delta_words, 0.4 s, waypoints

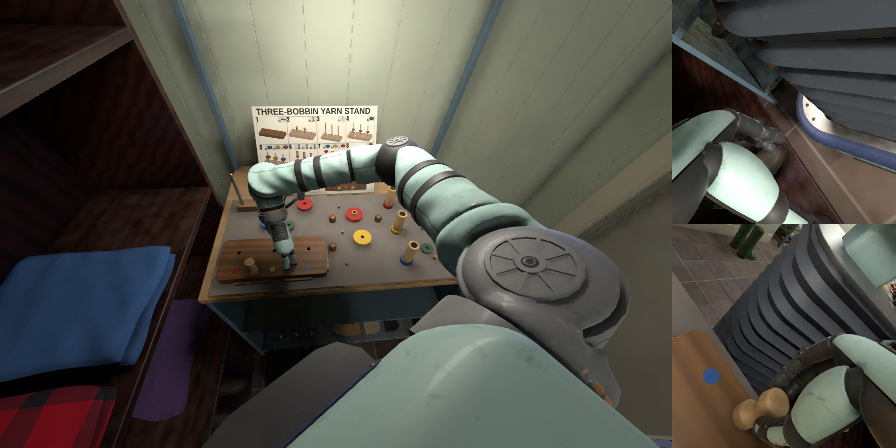R -103 524 307, -1 100 0, 32 0 -95, 27, tips 13 20 104, 18 60 105, 3 59 105. L -211 969 -208, 4 96 -28, 13 -28 -95, 81, tips 13 10 103, 18 -89 104, 3 -90 105. Base. Head -36 48. Camera 1435, 3 77 63, 100 -4 0

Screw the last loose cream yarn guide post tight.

R left 1 up 1 near 1 ccw 20 tipright 1 open 1t501500500i500500500m500500500 L right 0t500500500 B500500500
